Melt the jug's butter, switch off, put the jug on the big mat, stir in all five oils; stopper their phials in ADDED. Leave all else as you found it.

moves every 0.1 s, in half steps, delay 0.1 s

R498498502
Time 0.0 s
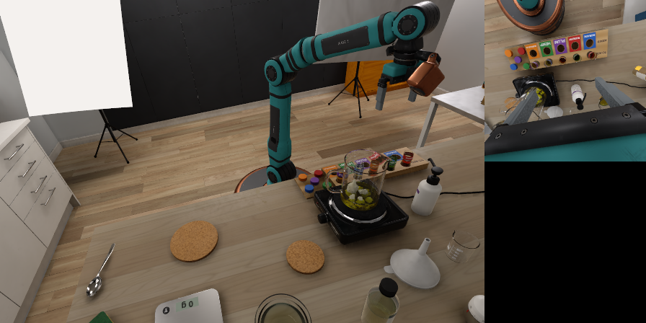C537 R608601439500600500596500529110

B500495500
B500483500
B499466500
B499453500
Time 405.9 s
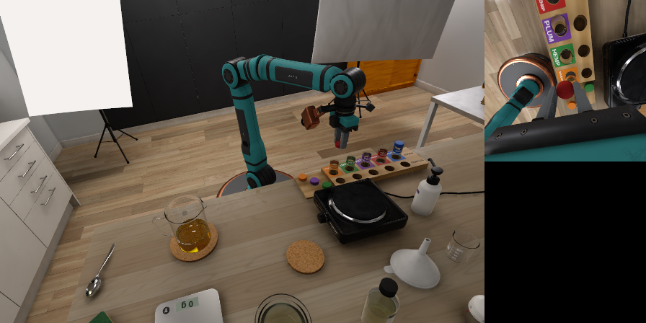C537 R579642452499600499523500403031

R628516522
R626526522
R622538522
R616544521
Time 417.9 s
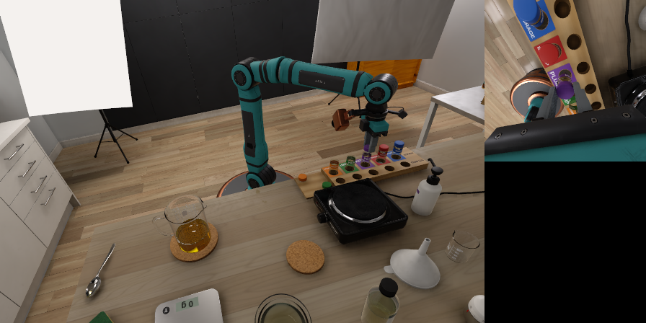C537 R602652454500600500505500400031

hold
hold
hold
R496498502
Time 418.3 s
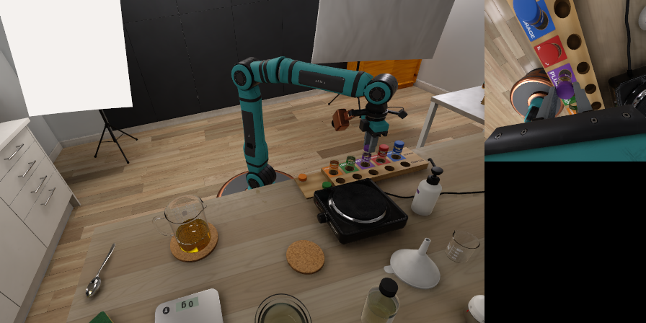C537 R602652454500600500505500400031

hold
hold
hold
R498506504
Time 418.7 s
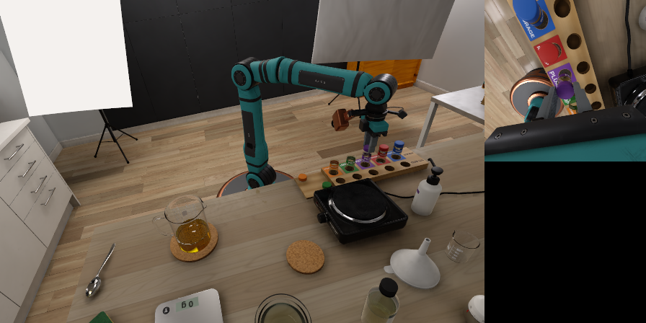C537 R602652454500600500505500400031

R499518506
R500526504
R498530504
R498528502
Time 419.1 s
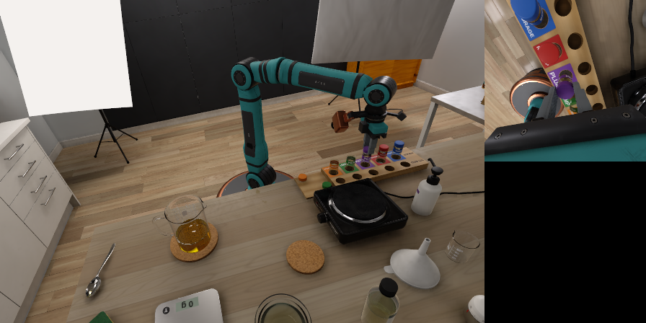C537 R602656454500600500505500400031

R498526502
R498528502
R498526502
R498512502
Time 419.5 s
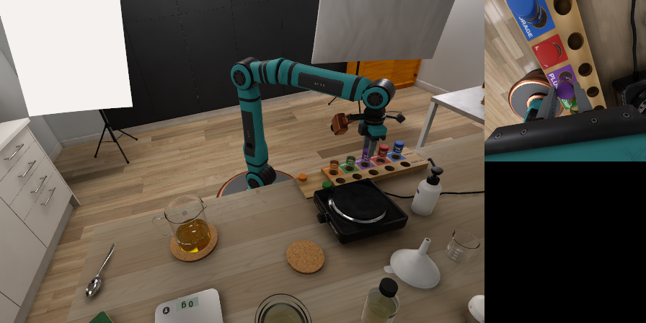C537 R602657454501600499505499400032

R498496502
R498482502
R498472502
R498472502
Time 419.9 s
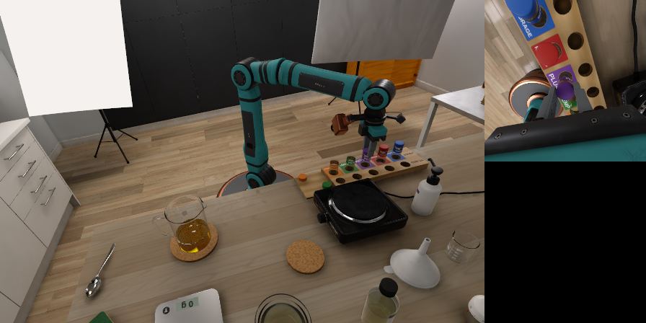C537 R602656454500600500505500400031

hold
hold
hold
hold
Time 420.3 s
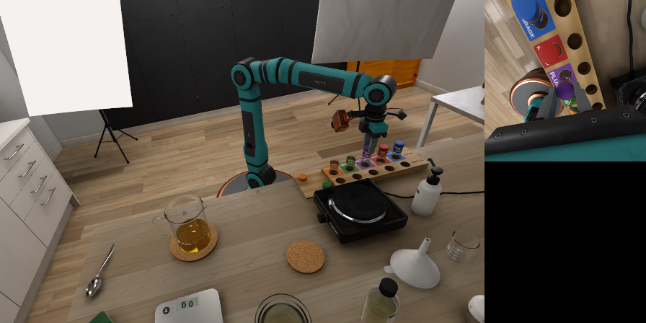C537 R602653454500600500505500400031

hold
hold
hold
hold
